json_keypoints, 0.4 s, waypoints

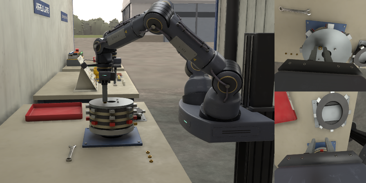R 489 -297 1038, 0 0 -100, -100 0 0, 33. L 518 -16 1007, 0 1 -100, 1 -100 -1, 21. Base. Camera 520 1378 1289, -10 -98 -18, -99 10 0
{"right": {"points": [488.6, -297.7, 1158.4, 515.1, -297.2, 1038.4, 462.0, -297.1, 1038.4]}, "left": {"points": [519.0, -17.0, 1127.4, 518.6, -37.0, 1007.3, 518.2, 4.4, 1007.6]}, "base": [0.0, 0.0, 0.000]}

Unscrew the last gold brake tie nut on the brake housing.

{"right": {"points": [488.8, -297.9, 1158.3, 515.1, -297.4, 1038.2, 462.0, -297.3, 1038.3]}, "left": {"points": [518.5, -17.0, 1118.4, 518.7, -31.3, 998.3, 518.5, -1.9, 998.4]}, "base": [0.6, 0.4, 0.000]}
